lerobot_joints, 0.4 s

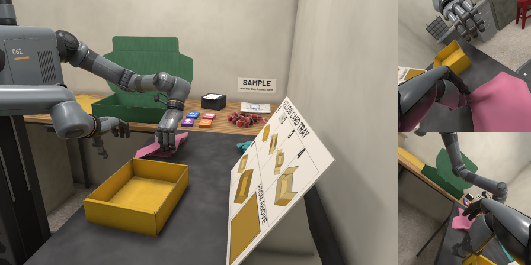R joints 31 82 -48 135 121 -29 -54, 405 -76 105, 5 41 -91, 12 90 42, 73, tips 17 2 123, 28 91 125, 6 92 124, -17 91 121. L joints 43 38 -42 96 84 -75 -46, 547 47 50, -1 0 -100, 8 100 0, 0, tips 17 -39 124, 24 -52 125, 6 -49 125, -13 -47 121. Torso joints 632. Base. Camera 803 -809 444, -15 92 -35, 99 16 1
{"right_j1.pos": 31.2, "right_j2.pos": 82.5, "right_j3.pos": -47.8, "right_j4.pos": 134.5, "right_j5.pos": 120.9, "right_j6.pos": -28.9, "right_j7.pos": -54.2, "right_grip.pos": 76, "right_thumb_x.pos": 17.1, "right_thumb_y.pos": 2.1, "right_thumb_z.pos": 123.1, "right_index_x.pos": 27.6, "right_index_y.pos": 91.2, "right_index_z.pos": 124.7, "right_middle_x.pos": 5.6, "right_middle_y.pos": 91.5, "right_middle_z.pos": 124.3, "right_ring_x.pos": -16.6, "right_ring_y.pos": 91.4, "right_ring_z.pos": 121.4, "left_j1.pos": 42.8, "left_j2.pos": 38.0, "left_j3.pos": -42.0, "left_j4.pos": 95.6, "left_j5.pos": 83.6, "left_j6.pos": -74.6, "left_j7.pos": -46.2, "left_grip.pos": 0, "left_thumb_x.pos": 17.2, "left_thumb_y.pos": -38.7, "left_thumb_z.pos": 123.9, "left_index_x.pos": 23.9, "left_index_y.pos": -52.2, "left_index_z.pos": 125.0, "left_middle_x.pos": 5.6, "left_middle_y.pos": -49.0, "left_middle_z.pos": 125.4, "left_ring_x.pos": -12.6, "left_ring_y.pos": -47.1, "left_ring_z.pos": 120.9, "t1.pos": 631.9, "forward.pos": 0.0, "left.pos": 0.0, "turn_left.pos": 0.0}

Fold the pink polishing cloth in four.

{"right_j1.pos": 31.2, "right_j2.pos": 82.5, "right_j3.pos": -47.8, "right_j4.pos": 134.5, "right_j5.pos": 120.9, "right_j6.pos": -28.9, "right_j7.pos": -54.3, "right_grip.pos": 76, "right_thumb_x.pos": 17.2, "right_thumb_y.pos": 1.9, "right_thumb_z.pos": 123.1, "right_index_x.pos": 27.5, "right_index_y.pos": 91.3, "right_index_z.pos": 124.2, "right_middle_x.pos": 5.6, "right_middle_y.pos": 91.9, "right_middle_z.pos": 124.4, "right_ring_x.pos": -16.8, "right_ring_y.pos": 91.2, "right_ring_z.pos": 121.4, "left_j1.pos": 43.5, "left_j2.pos": 36.2, "left_j3.pos": -42.6, "left_j4.pos": 92.3, "left_j5.pos": 82.9, "left_j6.pos": -73.3, "left_j7.pos": -47.4, "left_grip.pos": 0, "left_thumb_x.pos": 18.5, "left_thumb_y.pos": -51.7, "left_thumb_z.pos": 119.7, "left_index_x.pos": 22.9, "left_index_y.pos": -44.3, "left_index_z.pos": 122.0, "left_middle_x.pos": 5.6, "left_middle_y.pos": -43.7, "left_middle_z.pos": 122.6, "left_ring_x.pos": -12.9, "left_ring_y.pos": -47.0, "left_ring_z.pos": 120.9, "t1.pos": 632.0, "forward.pos": 0.0, "left.pos": 0.0, "turn_left.pos": 0.0}
